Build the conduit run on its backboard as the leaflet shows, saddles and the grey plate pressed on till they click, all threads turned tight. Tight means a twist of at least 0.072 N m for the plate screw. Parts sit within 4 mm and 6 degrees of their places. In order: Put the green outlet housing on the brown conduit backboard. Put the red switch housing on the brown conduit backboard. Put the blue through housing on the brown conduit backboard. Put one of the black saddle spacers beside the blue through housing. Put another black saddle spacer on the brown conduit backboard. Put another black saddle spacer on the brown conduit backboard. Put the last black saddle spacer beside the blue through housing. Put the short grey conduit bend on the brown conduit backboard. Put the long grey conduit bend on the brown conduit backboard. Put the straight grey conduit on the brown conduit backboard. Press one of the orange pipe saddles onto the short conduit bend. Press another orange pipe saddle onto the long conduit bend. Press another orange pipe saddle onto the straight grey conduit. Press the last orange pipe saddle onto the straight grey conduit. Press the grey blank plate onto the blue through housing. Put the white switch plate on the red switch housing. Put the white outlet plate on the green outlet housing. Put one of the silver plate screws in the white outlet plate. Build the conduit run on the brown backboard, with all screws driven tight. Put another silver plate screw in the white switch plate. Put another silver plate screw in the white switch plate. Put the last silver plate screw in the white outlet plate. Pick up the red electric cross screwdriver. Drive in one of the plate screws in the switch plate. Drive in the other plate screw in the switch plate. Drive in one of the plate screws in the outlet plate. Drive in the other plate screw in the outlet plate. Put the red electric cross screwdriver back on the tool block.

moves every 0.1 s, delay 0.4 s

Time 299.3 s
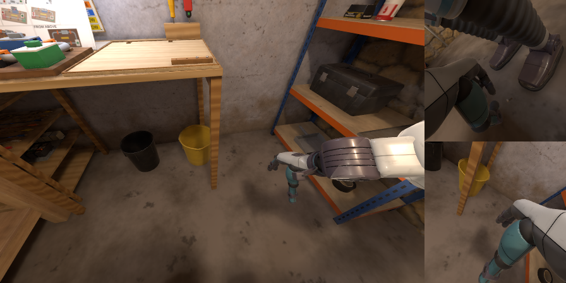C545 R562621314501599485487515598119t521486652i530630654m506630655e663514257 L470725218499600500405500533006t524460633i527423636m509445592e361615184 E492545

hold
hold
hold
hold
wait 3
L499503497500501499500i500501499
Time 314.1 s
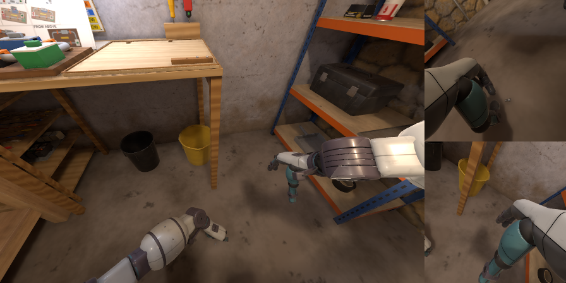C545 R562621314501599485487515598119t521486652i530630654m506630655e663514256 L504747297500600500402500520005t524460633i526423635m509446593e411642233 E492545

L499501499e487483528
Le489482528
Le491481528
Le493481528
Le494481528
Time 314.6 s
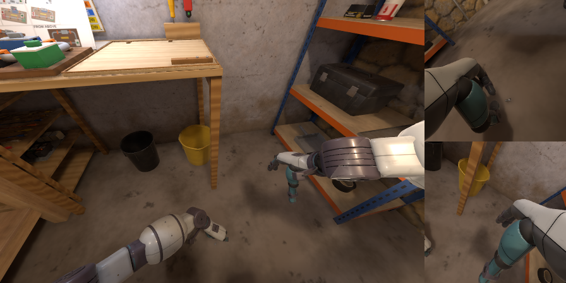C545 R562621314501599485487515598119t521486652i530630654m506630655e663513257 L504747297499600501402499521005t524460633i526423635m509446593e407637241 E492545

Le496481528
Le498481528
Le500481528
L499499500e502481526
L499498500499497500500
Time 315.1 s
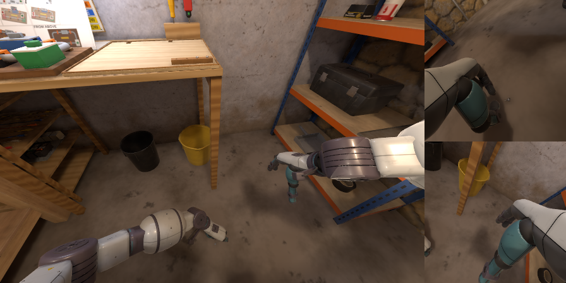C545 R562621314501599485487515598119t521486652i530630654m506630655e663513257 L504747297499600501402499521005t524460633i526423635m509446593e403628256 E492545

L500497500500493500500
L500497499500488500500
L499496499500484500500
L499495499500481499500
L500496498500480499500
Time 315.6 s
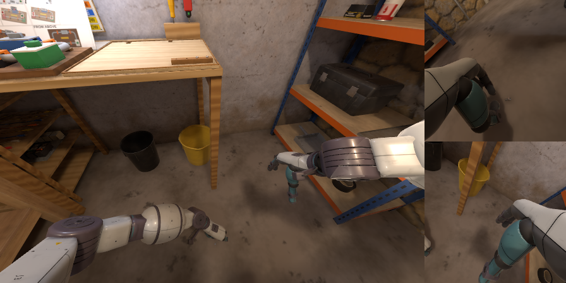C545 R562621314501599485487515598119t521486652i530630654m506630655e663513257 L504747297499600500402499518005t524460633i526423635m509446593e402619268 E492545

L501496498500480499500
L500497497501480500500
L499497498501480500500
L498498498501480500500
L499498498501480500500
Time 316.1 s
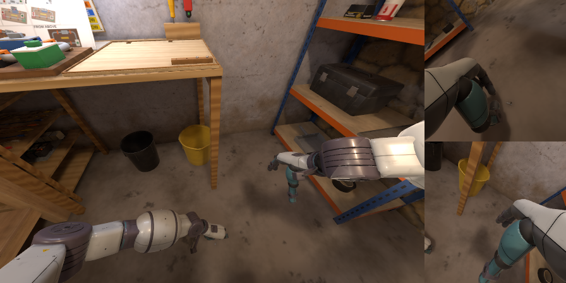C545 R562621314501599485487515598119t521486652i530630654m506630655e663514256 L504745296500600500401500488005t524460633i526423635m509446593e397619264 E492545

L498500496501479501500
L498500497501479501500
L497500497502479501500
L497500497502480501500
L498501495501480501500
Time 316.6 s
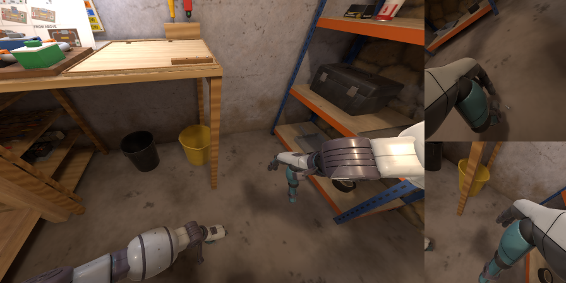C545 R562621314501599485487515598119t521486652i530630654m506630655e663514256 L503743295500600499411500455005t524460633i526423635m509446593e393632240 E492545

L499501497501480501500
L498502496501479501500
L498501496501479501500
L498501496501480501500e534512455
L499502497501480501500e536510459
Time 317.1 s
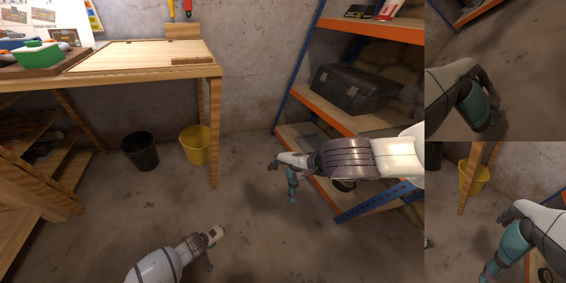C545 R562621314501599485487515598119t521486652i530630654m506630655e663514256 L502743293500600499432500427005t524460633i526423635m509446593e400642213 E492545

L498503496501480502500e535508465
L498503495501479502500e528505474
L498502497501483502500e517502486
L500501498501490501500e502500500
L500501499e489498512
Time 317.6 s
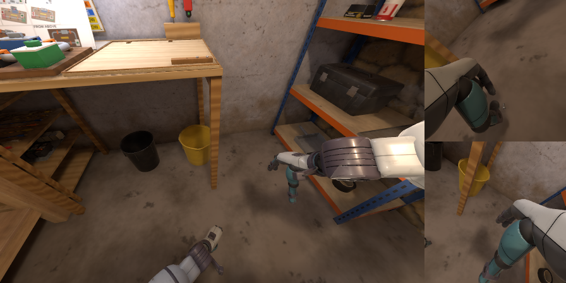C545 R562621314501599485487515598119t521486652i530630654m506630655e663514256 L501744292501600499461500408005t524460633i526423635m509446593e415649191 E492545

Le481497520
Le479496524
Le479496525
L499501499499497500500e486497519
L499502498499488500500e507502499
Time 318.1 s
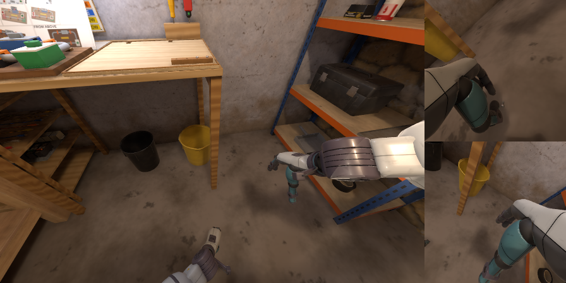C545 R562621314501599485487515598119t521486652i530630654m506630655e663514257 L501744291500600501480501402005t524460633i526423635m509446593e420650187 E492545

L499503497500480500500e523506485
L500503496500477500500e522506490
L499503498500478500500e513503504
L499503499500480501500e508502513
L500503498500480501500e507502517
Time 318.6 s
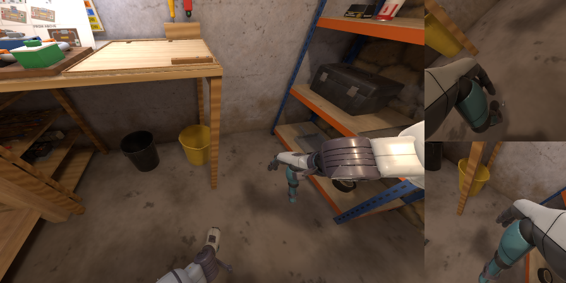C545 R562621314501599485487515598119t521486652i530630654m506630655e663513256 L501745290500600500490500400005t524460633i526423635m509446593e414648195 E492545

L500503497500480501500e508502518
L499503499500480501500e512503514
L499504499500480501500e518504508
L500504499499480500500e524505501
L500503500499480500500e527504498
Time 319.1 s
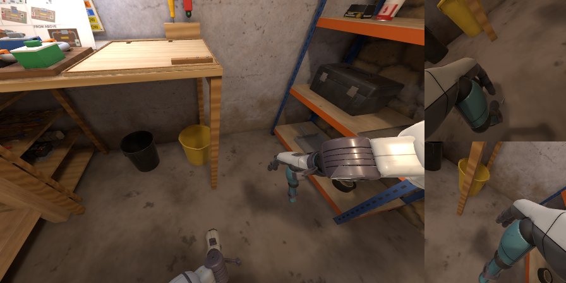C545 R562621314501599485487515598119t521486652i530630654m506630655e663513257 L500746289500600500527500404005t524460633i526423635m509446593e420650196 E492545

L501504499499480501500e524504504
L500504499500480501500e518503512
L500505499500482501500e514502516
L500505500500486501500e511500514
L501504500499491501500e508500511
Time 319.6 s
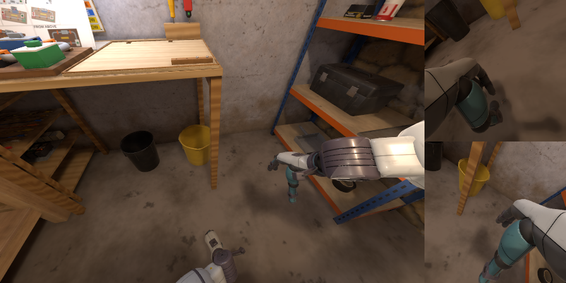C545 R562621314501599485487515598119t521486652i530630654m506630655e663514257 L499748289501600500559500419005t524460633i526423635m509446593e429652199 E492545

Le504500506
hold
L500500500500500500500
hold
L500500500
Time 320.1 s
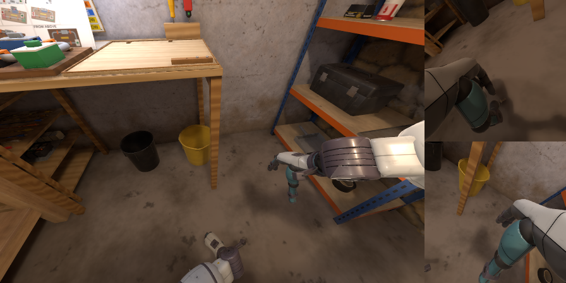C545 R562621314501599485487515598119t521486652i530630654m506630655e663513257 L499750288499600500577501436005t524460633i526423635m509446593e436653205 E492545

L501493501
L501483501500499500500
L503487503500498500500
L504500506500498500500
L505513507500498500500
L503518504e510500509
L501515501
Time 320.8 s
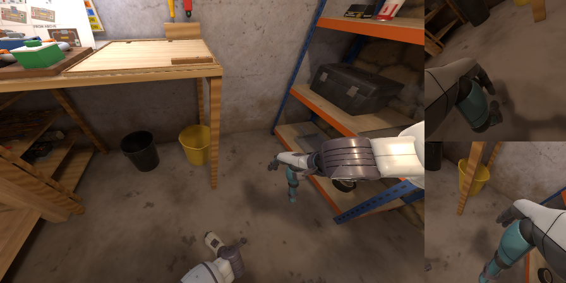C545 R562621314501599485487515598119t521486652i530630654m506630655e663514256 L500747288500600500577501436005t524460633i526423635m509446593e435653205 E492545

hold
hold
hold
hold
L500501500
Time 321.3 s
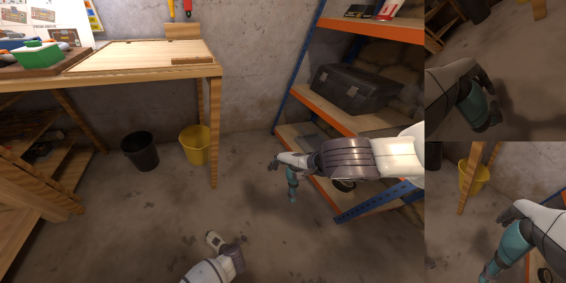C545 R562621314501599485487515598119t521486652i530630654m506630655e663513257 L501752291499600500579501438005t524460633i526423635m509446593e440653208 E492545

L500503500
L500504500
L500505500
L500505500
L500505499e499500506
L499505500e497499509
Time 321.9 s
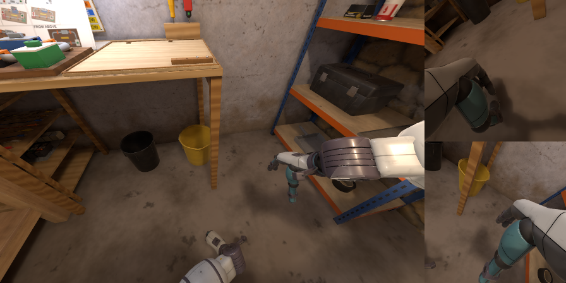C545 R562621314501599485487515598119t521486652i530630654m506630655e663513257 L501753291500600500579501438005t524460633i526423635m509446593e440653208 E492545

L499505500e496499511
L500505500e497499509
L500504500e499500506
L500500500e501500498
Li500499501
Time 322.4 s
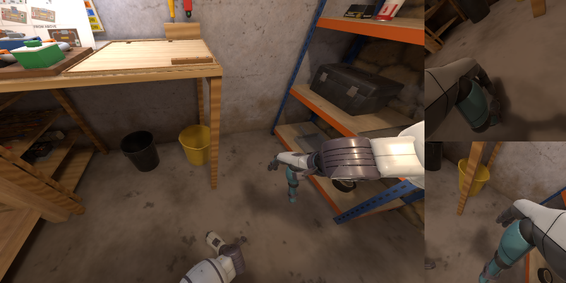C545 R562621314501599485487515598119t521486652i530630654m506630655e663514257 L501755290499600501579501438005t524460633i526423635m509446593e440653209 E492545

hold
hold
hold
Li499500501
Lt500498500i500501501
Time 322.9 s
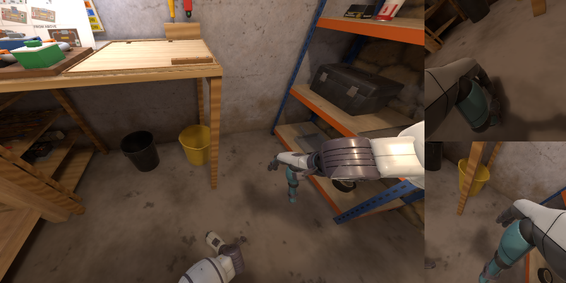C545 R562621314501599485487515598119t521486652i530630654m506630655e663514257 L501756291500600501579501438005t524460633i527423635m509446593e439653211 E492545

Lt500495500i500504500
Li501505500
Lt500496500
Lt500497500i501504500
Lt500497500i500504500
Lt500497500i500504500
Lt500497500i500504500
Lt500496500i501504500
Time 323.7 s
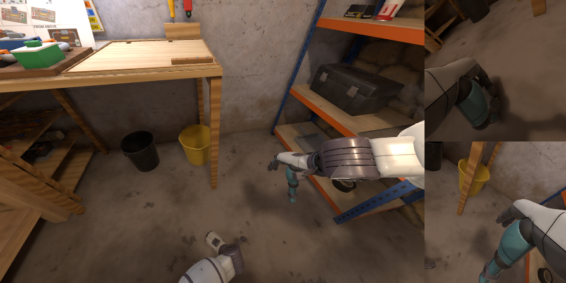C545 R562621314501599485487515598119t521486652i530630654m506630655e663514257 L501756291500600501579501438000t524455633i527428635m509446593e439653211 E492545

Lt500499500i500501500
Lt500499499i500501499m500500499
Lt500498498i500502498m500500496
Li500502499
Li500503499m500500496
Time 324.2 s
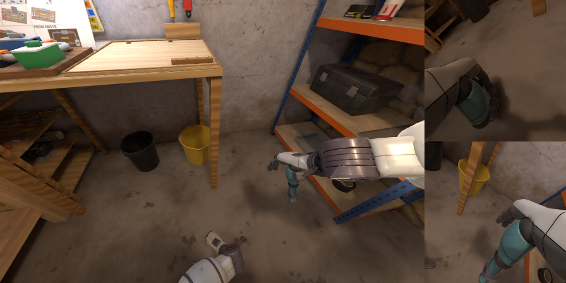C545 R562621314501599485487515598119t521486652i530630654m506630655e663514257 L501756291500600501579501438000t524451633i528433635m509446593e439653211 E492545

L500501500m500500496
Lm500500496
Lm500500496
Lm500500496
hold
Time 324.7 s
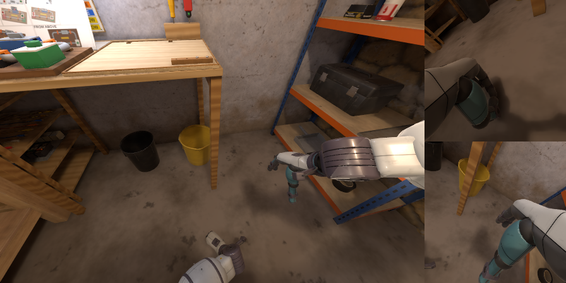C545 R562621314501599485487515598119t521486652i530630654m506630655e663514257 L501756291500600501579501438000t524451632i528433635m509446588e439653211 E492545

hold
L500500500
L500498500m500499499
L500495500
L500492500
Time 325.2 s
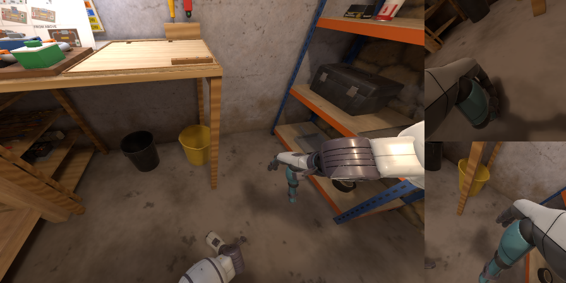C545 R562621314501599485487515598119t521486652i530630654m506630655e663514257 L501756291500600501579501438000t524451633i528433635m509445582e439653211 E492545

L500491500
L500491500
L500494500
hold
hold
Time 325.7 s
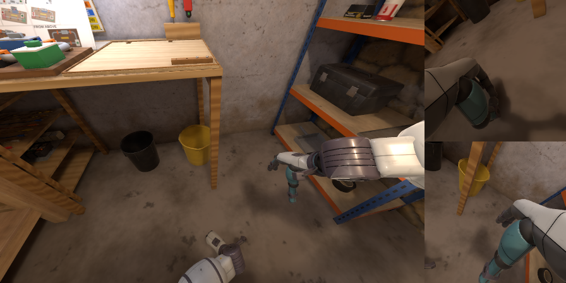C545 R562621314501599485487515598119t521486652i530630654m506630655e663514257 L501754291500600501579501438000t524451633i528434635m509444581e439653210 E492545

L499498500
L500488500
L498476501e489499498
L491469502500503500500e478498499
L482467504499506500500e467496499
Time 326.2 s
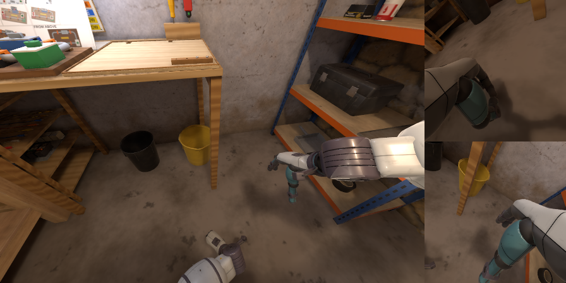C545 R562621314501599485487515598119t521486652i530630654m506630655e663514257 L501752290500600500579501438000t524451633i528434635m509444581e438653210 E492545

L474466505499508500500e458493498
L470464506500510500500e454490499
L468464506500511500500e452488500
L468464506499511500500e452486500
L468463506499511500500e453484501
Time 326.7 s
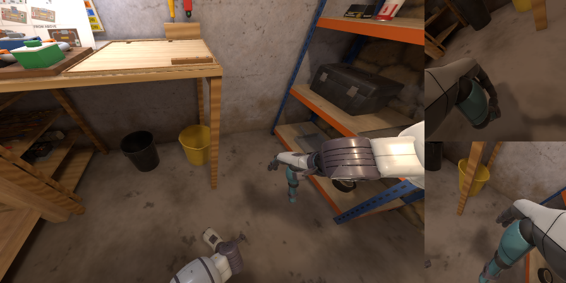C545 R562621314501599485487515598119t521486652i530630654m506630655e663514256 L497738291500600500575500434000t524451633i528434635m509444581e430652209 E492545

L468463506500511500500e454481502
L468463506500510500500e454480503
L468464507500510500500e455478503
L468464507499511500500e456476503
L468463507499511500500e456473502
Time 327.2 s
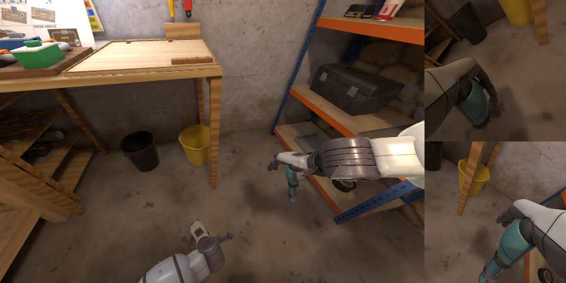C545 R562621314501599485487515598119t521486652i530630654m506630655e663514256 L481720294500600500562500421000t524451633i528434635m509444581e406645208 E492545

L468463506499511500500e457471502
L469463506500510500500e457469502
L468463506500510500500
L468464506500510499500
L468464507499511499500
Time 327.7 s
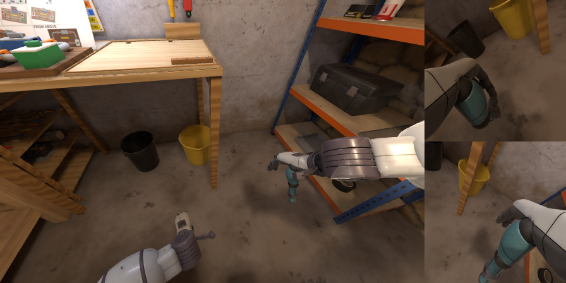C545 R562621314501599485487515598119t521486652i530630654m506630655e663514256 L465701298499600500546500411000t524451633i528434635m509444581e384634210 E492545

L468464506499511500500e461459501
L468463506500510500500e462456501
L470465506500510500500
L475471505499509499500
L481478504499507499500
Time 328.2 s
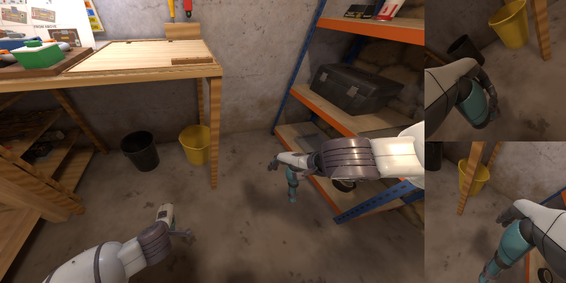C545 R562621314501599485487515598119t521486652i530630654m506630655e663514257 L449682301500600500529500404000t524451633i528434635m509444581e363617210 E492545

L489487503
L496495501
hold
hold
hold
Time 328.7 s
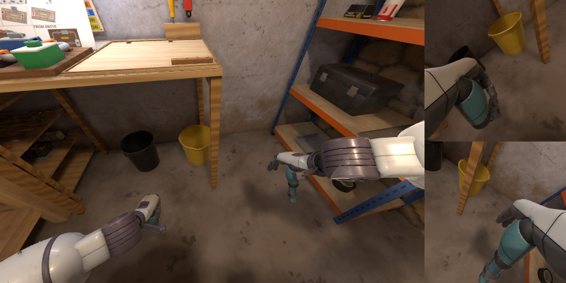C545 R562621314501599485487515598119t521486652i530630654m506630655e663514257 L437668303500600500514500401000t524451633i528434635m509444581e348598210 E492545

hold
R500498500 L500498500
R500495500e500494500 L500495500e503500495
R500491500e499488500 L500491501e506500491
R500487500e498483501 L500488500501500500500e507497489
R500484500e498479500 L500485500e507493489
R500480500e497475500 L500481500e507489490
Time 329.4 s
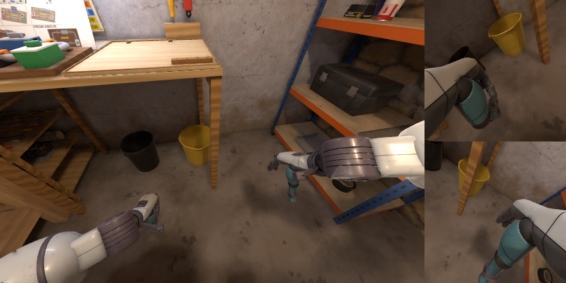C545 R562620314501599485487515598119t521486652i530630654m506630655e663514256 L436667303500600500514500401000t524451633i528434635m509444581e347596209 E492545

R500477500e497471500 L500477501e507486490
R500475500e497470499 L500474500e507485490
R500471500501500500500e498469497 L500471500e507484491
R500474500e497470498 L500475500e507483492
R500477500e496470500 L500477500e507482493
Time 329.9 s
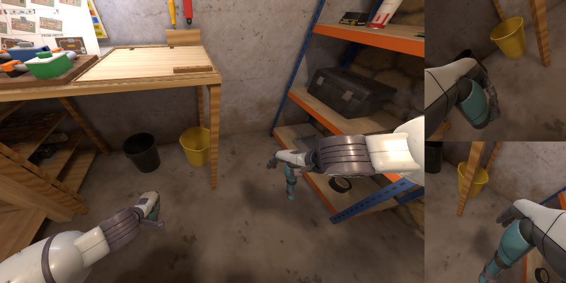C545 R562621317501599485487515598119t521486652i530630654m506630655e662514259 L436667306500600500514500401000t524451633i528434635m509444581e349603207 E492545

R500478500e496469501 L500478500e506482493
R500477500e496470500 L500477500e506482493
R500477500e497471500 L500477500e506482494
R500479500e496472501 L500479500e506481494
R500479500e496472501 L500479501e505481495
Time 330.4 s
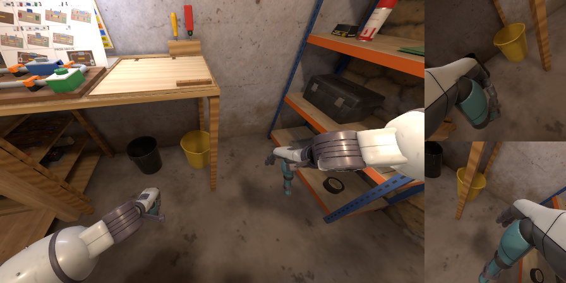C545 R561622322501599486487514598119t521486652i530630654m506630655e660512263 L435668311500600500514500401000t524451633i528434635m509444581e352608208 E492545

R500477501e497472500 L500478500e505481495
R500478501e497473499 L500478500e505482495
R500479500e497474500 L500478500e505482495
R500478499e497474499 L500478500e505482495
R500477500e498474499 L500478500e505482495
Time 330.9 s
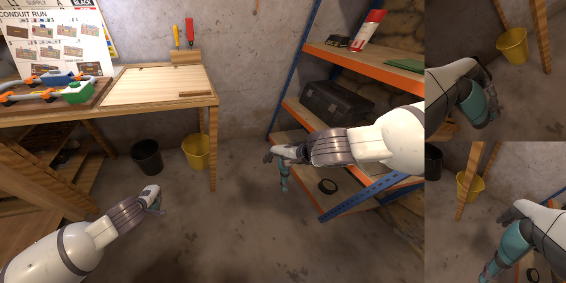C545 R561624326501599486487514598119t521486652i530630654m506630655e657511268 L435670315500600500514500401000t524451633i528434635m509444581e354612209 E492545

R500478501e497474500 L500479500e504482496
R500480500e497476500 L500479500e504482496
R500478500e498475499 L500478501e504482496
R500477500e498475499 L500477501e504482496
R500478500e498475499 L500478500e504482497
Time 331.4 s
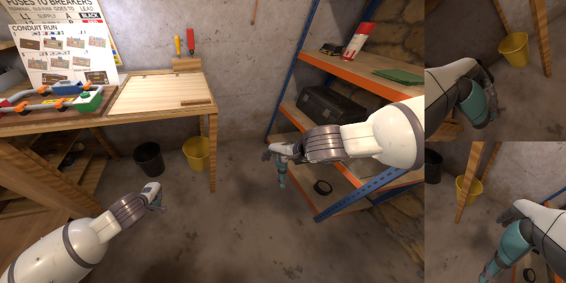C545 R560625330501599486487514598119t521486652i530630654m506630655e655510271 L434671319500600500514500401000t524451633i528434635m509444581e356615210 E492545

R500479500e498477499 L500479499e503482497
R500479501e498477499 L500480500e503483497
R500479501e498477499 L500479501e504483497
R500478500e498476499 L500477501e504483497
R500477500e498476499 L500477500e503482497
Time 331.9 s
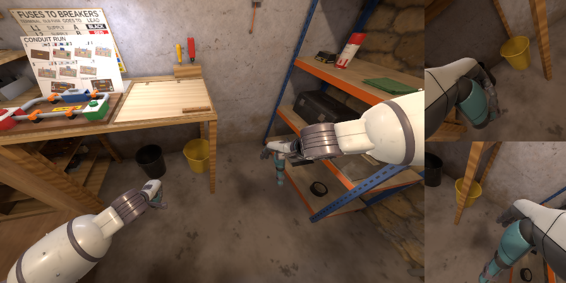C545 R560625333501599486487514598119t521486652i530630654m506630655e654509274 L434672322500600500514500401000t524451633i528434635m509444581e358617211 E492545

R500477500e499476498 L500478499e503482497
R500476500e499476498 L500477500e503482497
R500478500e498476499 L500478501e504482497
R500477500e498475499 L500476500e504482497
R500477500e498475499 L500477500t501498500i501503498e504482497
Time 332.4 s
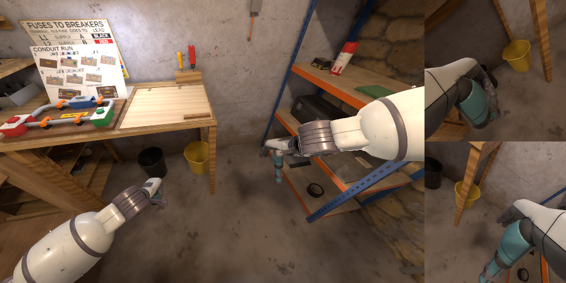C545 R559625336501599486487514598119t521486652i530630654m506630655e652508276 L433672325500600500514500401000t524451633i528434635m509444581e359620212 E492545

R500476500e498475498 L500476500e503481498
R500478500e498476499 L500479500e504482497
R500478500e498475499 L500478500e504482497
R500477501e497475499 L500477501e504482497
R500478500e497475499 L500478500e504482497
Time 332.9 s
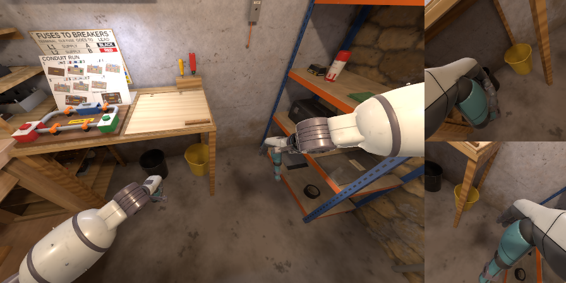C545 R559625338501599486487514598119t521486652i530630654m506630655e651508278 L433672328500600501514501401000t524451633i528434635m509444581e360622214 E492545

R500479500e497476500 L500480500e505482496
R500478500e497474499 L500478500e506481496
R500478500e496473499 L500478500e507481495
R500479500e496473500 L500479500e507481494
R500483499e495475502 L500484499e508481493
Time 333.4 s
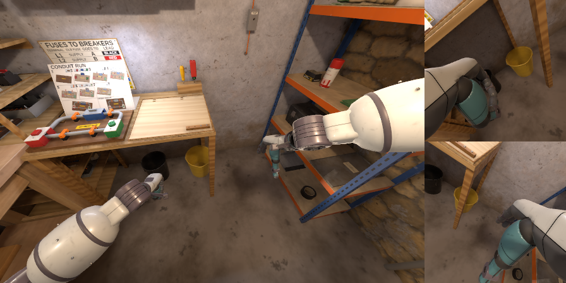C545 R558626342501599486487514598119t521486652i530630654m506630655e650507280 L432673331500600500514500401000t525451633i528434635m509444581e362625216 E492545

R500487500e495479502 L500487499e508484493
R500492499e496486502 L501492498e507491494
R500496499499500500500e498493501 L501496498e507499495
R500498500 L500498499e506503496
R500499500 L500499500
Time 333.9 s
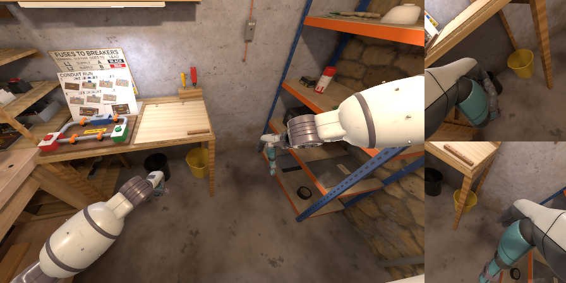C545 R558630347501599486487514598119t521486652i530630654m506630655e647508286 L432677337500600500514500401000t525451633i528434635m509444581e365629219 E492545

hold
hold
hold
L500499500
R500495501 L500496501e505502498
